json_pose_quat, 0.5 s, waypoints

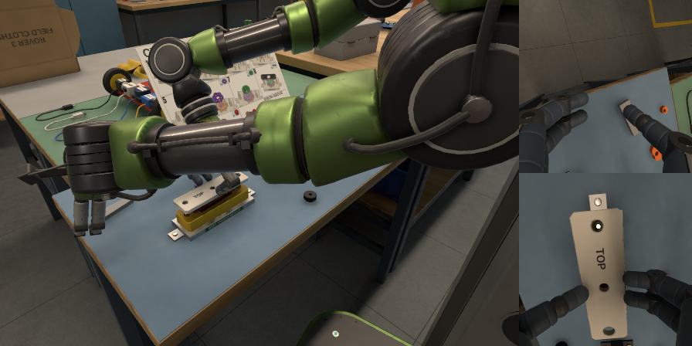R 392 104 63, 1 0 -100, 98 -20 1, 34, tips 0 -26 128, 12 26 131, -12 26 131. L 507 293 85, 46 7 -88, 78 -51 37, 40, tips 0 30 145, 12 -28 146, -12 -28 146. Base. Camera 27 474 449, 47 -68 -56, -83 -56 0
{"right": {"position": [0.392, 0.104, 0.063], "rotation": [0.003, 0.773, 0.634, 0.004], "gripper": 0.034, "thumb": [0.000, -0.026, 0.128], "index": [0.012, 0.026, 0.131], "middle": [-0.012, 0.026, 0.131]}, "left": {"position": [0.507, 0.293, 0.085], "rotation": [0.088, 0.839, 0.488, 0.225], "gripper": 0.040, "thumb": [0.000, 0.030, 0.145], "index": [0.012, -0.028, 0.146], "middle": [-0.012, -0.028, 0.146]}, "base": [0.000, 0.000, 0.000]}

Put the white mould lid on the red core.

{"right": {"position": [0.392, 0.104, 0.041], "rotation": [0.002, 0.773, 0.635, 0.004], "gripper": 0.020, "thumb": [0.000, -0.012, 0.122], "index": [0.012, 0.014, 0.126], "middle": [-0.012, 0.014, 0.126]}, "left": {"position": [0.507, 0.292, 0.085], "rotation": [0.085, 0.840, 0.486, 0.227], "gripper": 0.041, "middle": [-0.012, -0.029, 0.146]}}
